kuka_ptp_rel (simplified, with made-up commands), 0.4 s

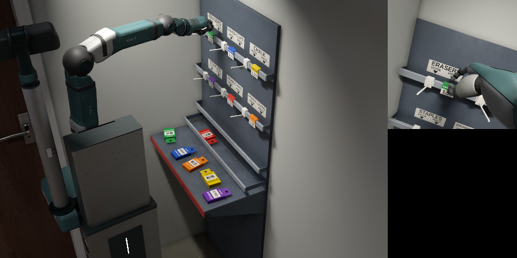R joints 79 -5 98 19 28, 197 -553 537, 38 -48 -79, -21 -88 43, 0, tips 21 58 116, 22 92 126, 6 43 74. Torso joints 603. Base. Camera -1306 347 1287, 72 -40 -57, -51 -86 -3

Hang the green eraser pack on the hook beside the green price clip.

PTP_REL {A1 -1.69, A2 -6.21, A3 6.95, A4 0.80, A5 0.39}
GRIP(39.3)
SET_thumb({thumb_x -5.0, thumb_y -45.8, thumb_z 9.2})
SET_index({index_x -6.0, index_y -3.2, index_z 0.0})
